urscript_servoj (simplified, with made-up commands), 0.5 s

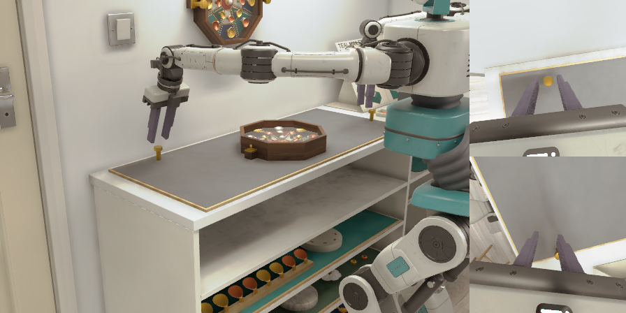R joints 110 57 -111 110 99 -82 -15, 429 -273 93, 0 1 -100, 91 -41 0, 42. L joints 93 50 -98 52 94 -66 3, 655 477 85, 36 0 -93, 1 -100 1, 42. Torso joints 257. Base. Camera -614 1419 550, 67 -67 -32, -71 -71 -1
right: servoj([1.9125, 1.0025, -1.9305, 1.9238, 1.7247, -1.4396, -0.2688])
right: rq_move(172)
left: servoj([1.6231, 0.8771, -1.7021, 0.9118, 1.6444, -1.1567, 0.0464])
left: rq_move(172)
set_torso([0.257])
set_base([0.000, 0.000, 0.0000])

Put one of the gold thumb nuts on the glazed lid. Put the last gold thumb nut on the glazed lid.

right: servoj([1.8898, 1.1300, -1.9486, 1.8346, 1.6786, -1.4541, -0.9096])
left: servoj([1.6046, 0.8766, -1.7033, 0.9132, 1.6373, -1.1330, 0.0514])
set_base([0.000, 0.000, -0.0003])
